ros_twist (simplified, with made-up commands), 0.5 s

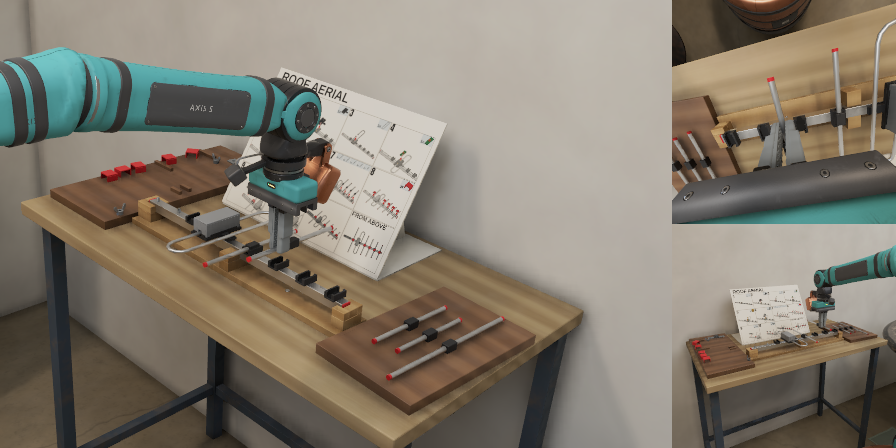R 516 338 109, 1 0 -100, -60 80 -1, 6. Camera 337 -895 731, 19 89 -42, 98 -18 8

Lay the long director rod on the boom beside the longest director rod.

twist: {linear: {x: -0.016, y: 0.013, z: -0.035}, angular: {x: 0.00, y: 0.00, z: 0.00}}
gripper: {position: 0.000}
